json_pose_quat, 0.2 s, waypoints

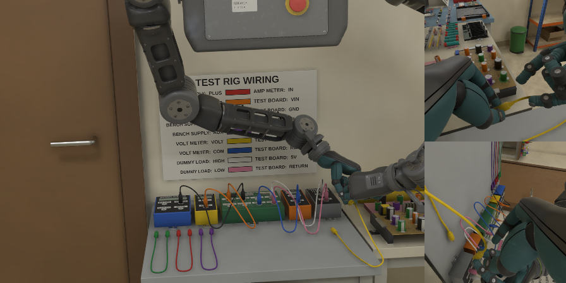R 98 -240 122, 87 0 -49, 0 100 -1, 13, tips 15 27 124, 15 67 126, 6 43 74, -10 40 66. L 153 -238 97, -50 -1 -86, -2 100 0, 0, tips 15 -36 124, 16 -57 126, 6 -44 63, -10 -42 56. Base. Camera -1296 153 610, 97 -3 -23, -4 -100 -4
{"right": {"position": [0.098, -0.240, 0.122], "rotation": [0.503, -0.002, 0.864, -0.004], "gripper": 0.013, "thumb": [0.015, 0.027, 0.124], "index": [0.015, 0.067, 0.126], "middle": [0.006, 0.043, 0.074], "ring": [-0.010, 0.040, 0.066]}, "left": {"position": [0.153, -0.238, 0.097], "rotation": [0.261, 0.007, -0.965, 0.001], "gripper": 0.000, "thumb": [0.015, -0.036, 0.124], "index": [0.016, -0.057, 0.126], "middle": [0.006, -0.044, 0.063], "ring": [-0.010, -0.042, 0.056]}, "base": [0.000, 0.000, 0.000]}

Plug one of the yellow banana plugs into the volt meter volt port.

{"right": {"position": [0.116, -0.238, 0.109], "gripper": 0.005, "thumb": [0.015, 0.033, 0.124], "index": [0.015, 0.061, 0.126], "middle": [0.006, 0.043, 0.075]}, "left": {"thumb": [0.017, -0.047, 0.121], "index": [0.018, -0.046, 0.123]}}
